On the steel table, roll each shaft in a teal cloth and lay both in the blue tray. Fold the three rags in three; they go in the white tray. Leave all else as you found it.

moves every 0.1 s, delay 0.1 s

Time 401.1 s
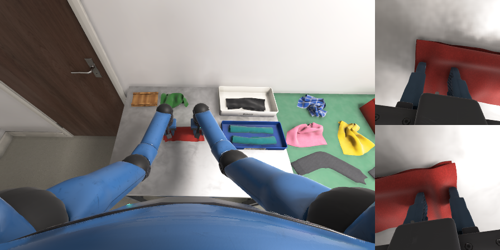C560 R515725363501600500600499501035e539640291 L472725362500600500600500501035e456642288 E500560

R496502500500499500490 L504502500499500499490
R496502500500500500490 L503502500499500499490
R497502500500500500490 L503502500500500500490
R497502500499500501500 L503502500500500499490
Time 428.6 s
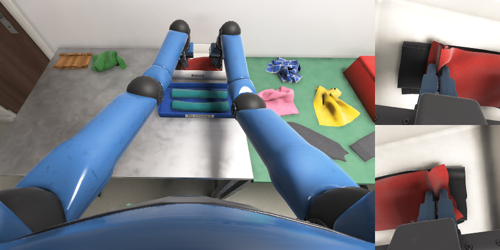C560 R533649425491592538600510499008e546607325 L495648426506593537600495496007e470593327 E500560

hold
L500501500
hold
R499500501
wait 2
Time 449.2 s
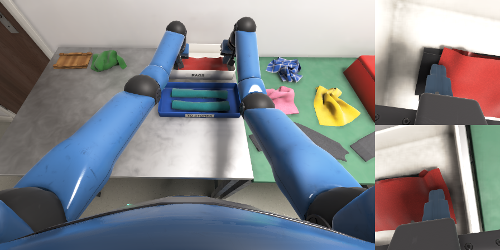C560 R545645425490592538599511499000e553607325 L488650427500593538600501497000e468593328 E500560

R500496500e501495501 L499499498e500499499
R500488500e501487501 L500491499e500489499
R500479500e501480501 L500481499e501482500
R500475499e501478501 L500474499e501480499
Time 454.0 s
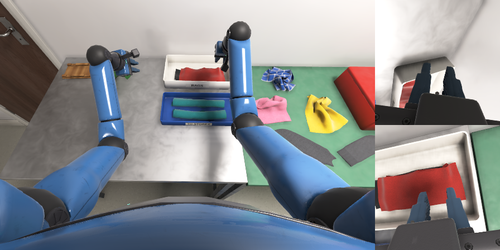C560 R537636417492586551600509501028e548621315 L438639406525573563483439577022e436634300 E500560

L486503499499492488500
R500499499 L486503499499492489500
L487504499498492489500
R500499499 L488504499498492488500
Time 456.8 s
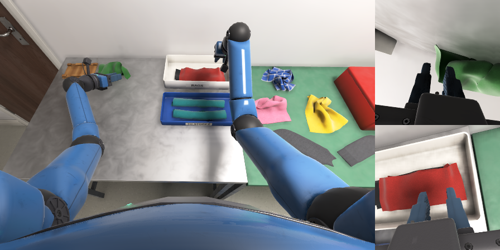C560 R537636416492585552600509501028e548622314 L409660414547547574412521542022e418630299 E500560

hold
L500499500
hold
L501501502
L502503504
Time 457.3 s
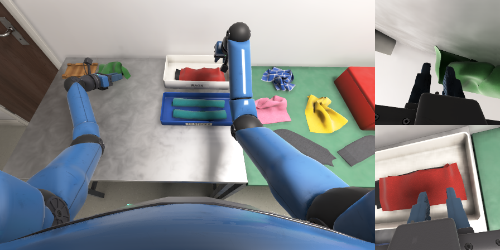C560 R537636416492585552600509501028e548622314 L409661415547547575412521542022e418630300 E500560

L503504506
L503504508
L504505508
L505506508
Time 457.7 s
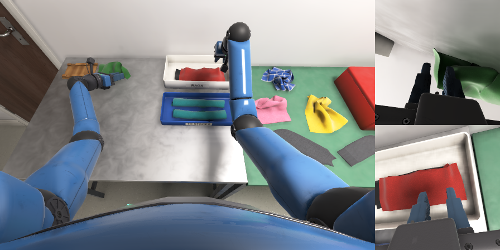C560 R537636416492585552600509501028e548622314 L410663418547547575412521542022e418627302 E500560

L506506509
L506505509
L504504507
L503503505
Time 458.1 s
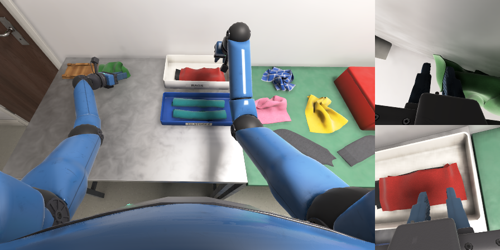C560 R537636416492585552600509501028e548622314 L413665422547547575412521542022e418624306 E500560

L502501503
hold
L501500500
L501500500500500500489
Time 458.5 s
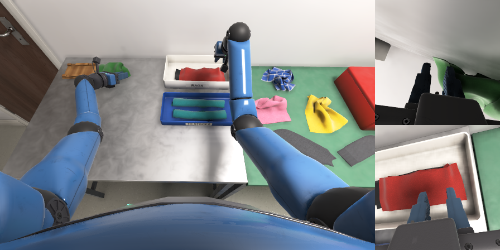C560 R537636416492585552600509501028e548622314 L414666423547547575412521542022e418622308 E500560

hold
hold
hold
L499499499500500500489
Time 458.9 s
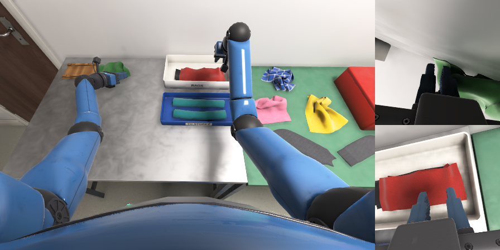C560 R537636416492585552600509501028e548622314 L414666423547547575412521542011e418622308 E500560

hold
hold
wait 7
L499498498
L497496495
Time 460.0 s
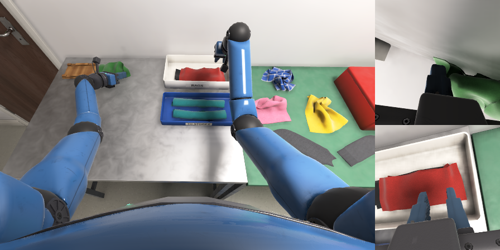C560 R537636416492585552600509501028e548622314 L414666423547547575412521542000e418622307 E500560

L496495492
L495493491500500500514
L494493491500500500511
L494493491501500500522
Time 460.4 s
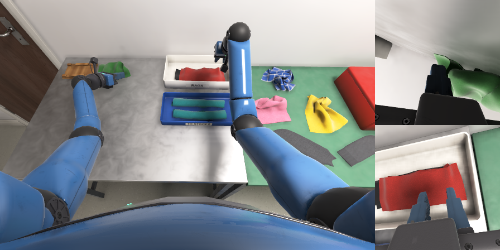C560 R537636416492585552600509501028e548622314 L412664420547547575412521542000e418626304 E500560

L495495492
L497496494
L498497497
hold
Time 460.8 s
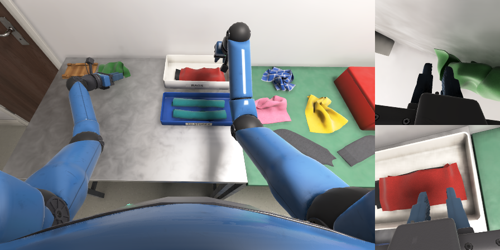C560 R537636416492585552600509501028e548622314 L410661417547547575412521542022e418628301 E500560

hold
hold
L501499503501499503500
L502497507503498506500
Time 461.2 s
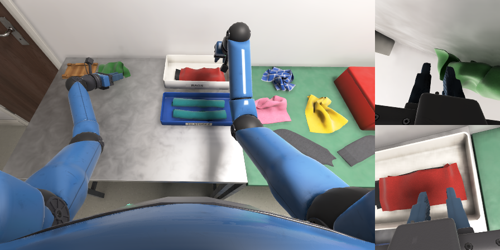C560 R537636416492585552600509501028e548622314 L410661416547547575412521542022e418628301 E500560

L503496509504497509500
L502496510505496510500
L502496511506496510500
L503496511505497510500
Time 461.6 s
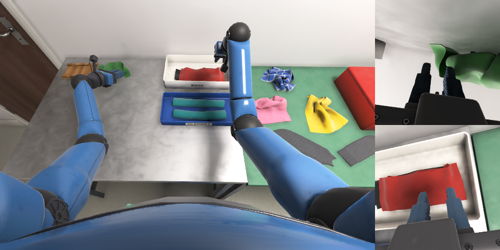C560 R537636416492585552600509501028e548622314 L410660421536547580408505539022e421630301 E500560

L503497509503498508500
L503498508502499505500
L502499508502499502500
L502501507
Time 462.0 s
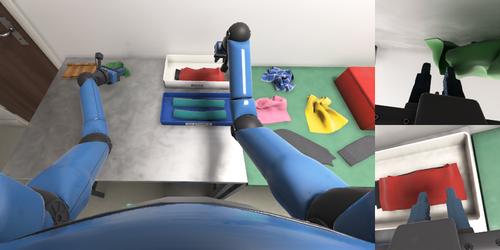C560 R537636416492585552600509501028e548622314 L412659425529547583407494536022e424630301 E500560

L502503506500500500500
L502503506
L503503505
L503503503
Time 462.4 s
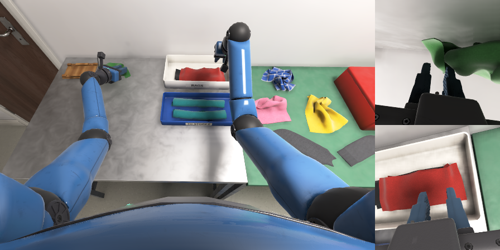C560 R537636416492585552600509501028e548622314 L413660428529547584407493536022e424628304 E500560

L503502501
L503502500
L503502499
L503501499
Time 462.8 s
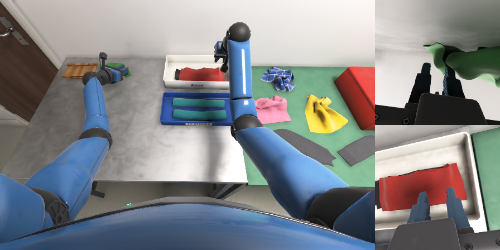C560 R537636416492585552600509501028e548622314 L414662429529547584407493536022e424628305 E500560

L503501499
L502501499
hold
hold
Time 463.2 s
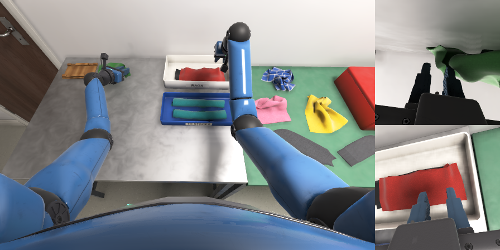C560 R537636416492585552600509501028e548622314 L415662428529547584407493536022e425628304 E500560

L501502499
L501504499
L502505499
L501505499
L501505499
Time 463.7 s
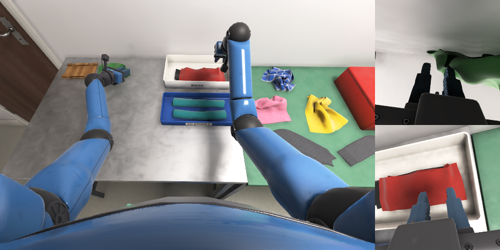C560 R537636416492585552600509501028e548622314 L415663428529547584407493536022e425628304 E500560

L500504499500500500494
L500503500
L499502501500500500486
hold
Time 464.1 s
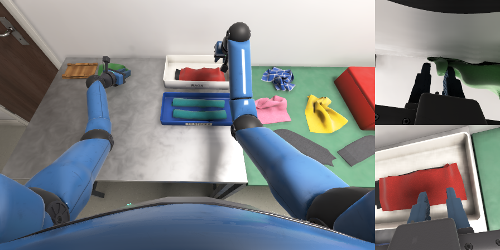C560 R537636416492585552600509501028e548622314 L416666428529547583407493536022e425628304 E500560

L499500500500500500484
L498500501
L497500501
L497499501
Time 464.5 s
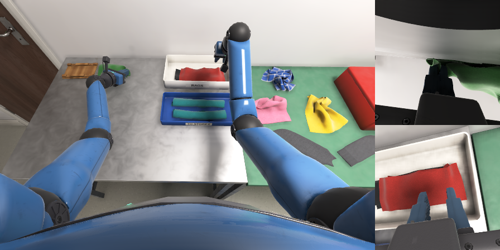C560 R537636416492585552600509501028e548622314 L415666428529547583407493536002e425628305 E500560

hold
hold
L500500500
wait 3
L502491497498500502500
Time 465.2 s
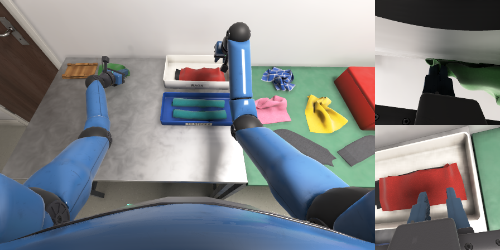C560 R537636416492585552600509501028e548622314 L414666429529547583407494536002e424627305 E500560

L504482494495501504500
L505477493494502505500
L506477492493502505500
L506478491493502506500
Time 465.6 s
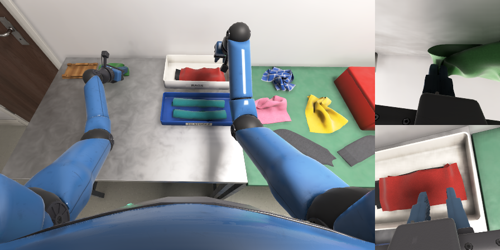C560 R537636416492585552600509501028e548622314 L416660427528553580408491538002e425628304 E500560

L506479491492502506500
L506480490492502506500
L506480489492502507500
L507481488491502508500
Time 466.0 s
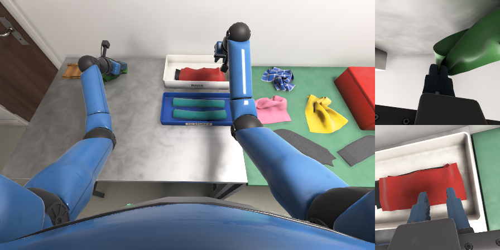C560 R537636416492585552600509501028e548622314 L418650423524564573410487541002e427628305 E500560

L507481488491503508500
L507480487491504508500
L508480484490505509500
L509481482489505510500
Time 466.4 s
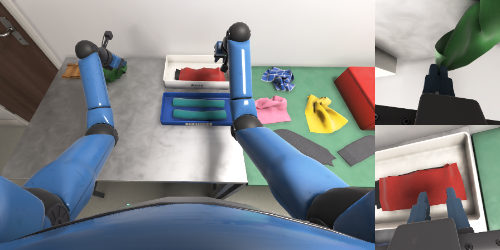C560 R537636416492585552600509501028e548622314 L421643418519575564413483546002e429626308 E500560

L509480481489506510500
L509481481489506509500
L508483482489506509500
L507486484491506507500
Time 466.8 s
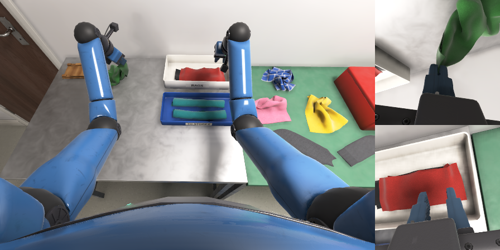C560 R537636416492585552600509501028e548622314 L424634410512586550420479556002e432622313 E500560

L505488488493505506500
L503494493
L501498498498501501500
hold
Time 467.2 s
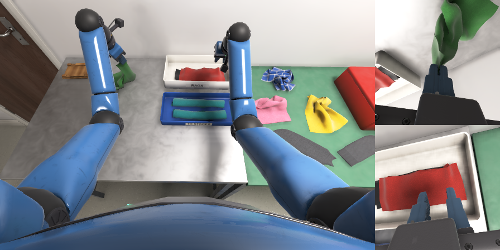C560 R537636416492585552600509501028e548622314 L427629403506592538426478564002e434619315 E500560

hold
hold
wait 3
R500499500 L500499500
R500496500e500496500 L500496500e500496500
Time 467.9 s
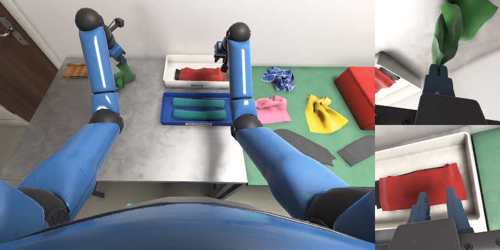C560 R537636416492585552600509501028e548622314 L427629403506593537427479564002e434618316 E500560

R500491500e500491500 L500491500e500491500
R500486500e500486500 L500485499e500486499
R500481499e500482500 L500481499e500482500
R500476499e500479500 L500477499e500479501
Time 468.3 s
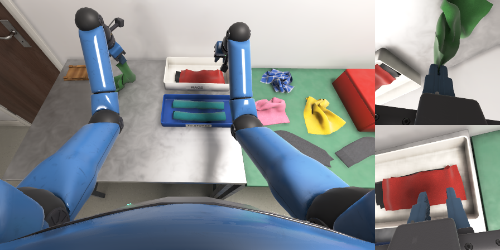C561 R537636416492585552600509501028e548623314 L427628403506593537427479564002e434619316 E500560

R500474499e500478501 L500475499e500478501
R500476500e500479501 L500476500e500478501
R500479500e500480500 L500479500e500480500
R500480500e500480500 L500480500e500480500
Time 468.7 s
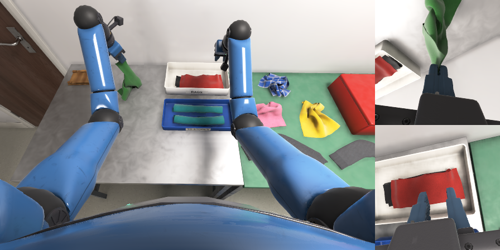C560 R537634416492585553600509501028e548622315 L427627403506593537427479564002e434619316 E500560

R500480500e500480500 L500479500e500480500
R500481500e500481500 L500480500e500481500
R500481499e500482499 L500482499e500482499
R500480499e500481500 L500480499e500481499
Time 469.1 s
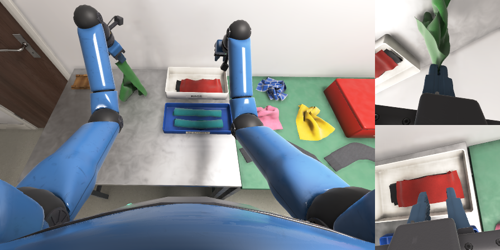C560 R537634416492585552600509501028e548622315 L427627403506593537427479564002e434618317 E500560

R500481500e500480500 L500480500e500481500
R500480500e500480500 L500480500e500480500
R500479500e500480500 L500480500e500480500
R500480500e500481499 L500481500e500481499
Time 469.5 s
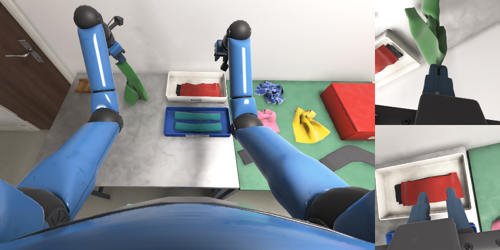C560 R537634416492585552600509501028e548622315 L427627403506593537427479564002e434619316 E500560

R500480499e500481500 L500480499e500481500
R500480499e500481500 L500480499e500481500
R500481500e500481499 L500481500e500481499
R501481500e500480499 L500481500e500481499
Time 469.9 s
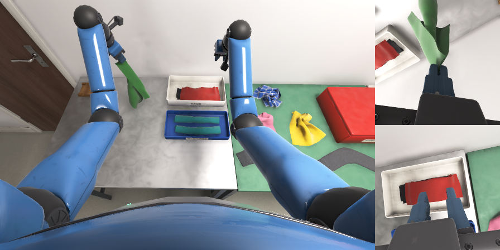C560 R537634416492585553600509501028e548622315 L427627403506593537427479564002e434619316 E500560

R501480499e500480499 L501480499e500480500
R500481499e500480499 L501480499e500480499
R500484500e500481498 L500483500e500481498
R500488500e500486499 L500488500e500486498
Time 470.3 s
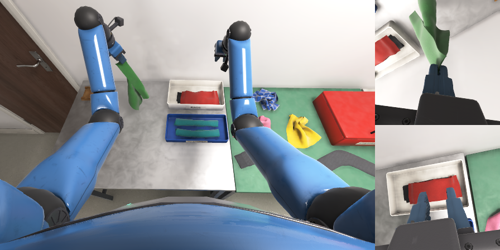C560 R537635416492585552600509501028e548622314 L427628403506593537427479564002e434618316 E500560

R500493499e500493499 L500494499e500493499
hold
hold
hold
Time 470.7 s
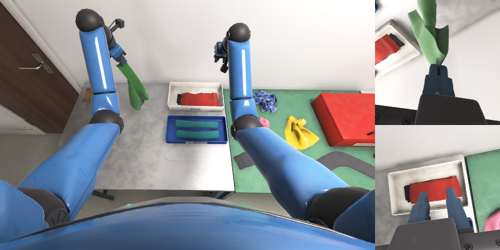C560 R537636416492585553600509501028e548622314 L427629403506593537427479564002e435618316 E500560

R500499500 L500498500
hold
hold
R498501495501498501500 L500498498501503502500
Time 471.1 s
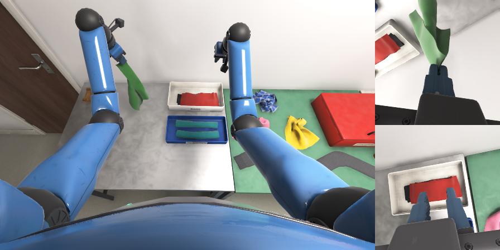C561 R537636416492585552600509501028e548622314 L427629403506593537427479564002e435618316 E500560

R496503489502495502500 L501497496501507505500
R495505485502492502500 L502496494500509507500
R494505483503491502500 L503494494501510508500
R493505481504491502500 L503494494501511509500
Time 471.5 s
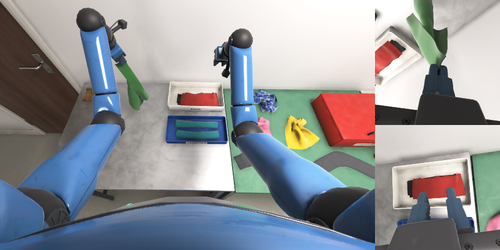C561 R535638412487583554599511508028e549626310 L427628402503593537434474570002e436619315 E500560

R492505480504490502500 L503495493500512510500
R492506480504489502500 L502495493500512510500
R492507480504489502500 L502495493500512510500
R492507481505490503500 L502495493500512510500
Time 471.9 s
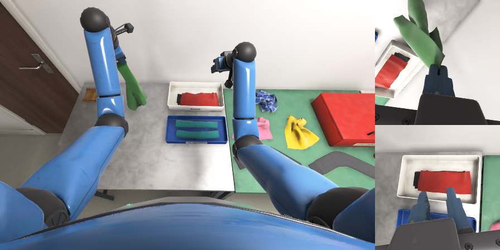C560 R532641403474579556596513526028e551634302 L429625399495592538455464581002e438621314 E500560

R492507482505491503500 L503495493500513510500
R493507483504491502500 L503495493499512510500
R493507483503491502506 L502496494499511509500
R493507484503492502500 L502497494500511509500
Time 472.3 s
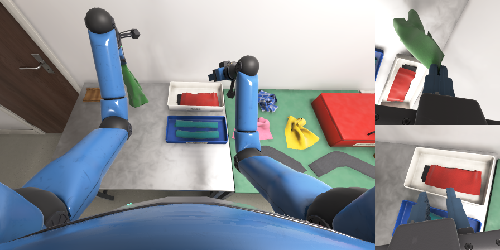C560 R529644396465574557591514539028e552640293 L430624396489591539474459588002e441622313 E500560

R493507486503492502500 L502497494500511509500
R493507486503492502500 L502496494500511509500
R494508486503493502500 L502497494500511509500
R494508486503493503500 L503497495501511509500
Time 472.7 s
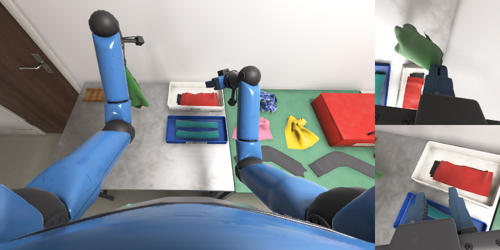C560 R526647389455570555585514551034e553644286 L431622394484589541495457590002e443625311 E500560

R494507486504493503500 L502496495501511509500
R494508486504493502500 L502497494501511509500
R493508486503493502500 L502497494501510509500
R493508487503493503500 L502496495501510510500
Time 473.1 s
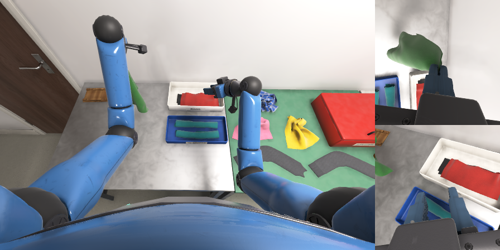C560 R523651382446565553578514561034e554647279 L432621391478586546519457588002e445628309 E500560

R494508487504493503500 L502497495501511510500
R495508487504494502500 L502498495501511509500
R494507488504494502500 L502497495501510509500
R493508488504494502500 L502497495501510509500
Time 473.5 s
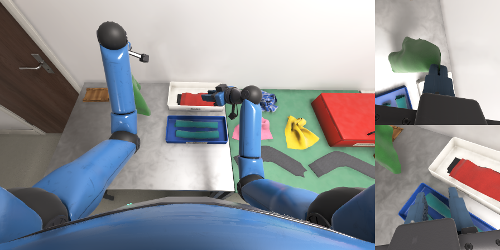C560 R520654377439560551572514569034e554649273 L432620389474582551537460584002e447631305 E500560

R493508488504494503500 L502497495500511509500
R493507488504494503500 L502498495500511509500
R493506488504494502500 L501499495501511508500
R493506489505493502500 L501498495501511508500
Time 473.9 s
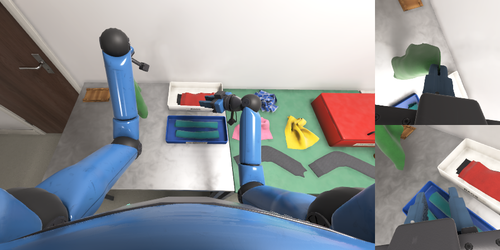C560 R517658372432555549564512576034e555651267 L433619387472578556556466576002e448633302 E500560

R492506488504493503500 L501498494501512508500
R491507488504494503500 L501498495502513508500
R491506488504493503500 L501498495502513508500
R491506488504493503500 L501498495503513508500
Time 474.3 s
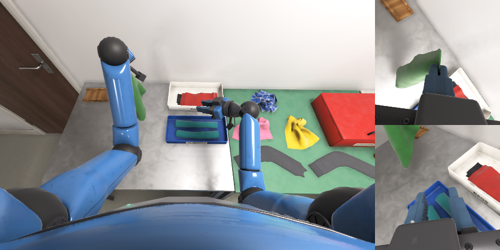C560 R514661366426549545556509582034e554652262 L434618385474573563573472563002e448637297 E500560

R490506488504493503500 L502499495503514508500
R490507488504493503500 L502498495503514508500
R490507488503493503500 L502498495504514508500
R490506489503493503500 L502498495505513508500
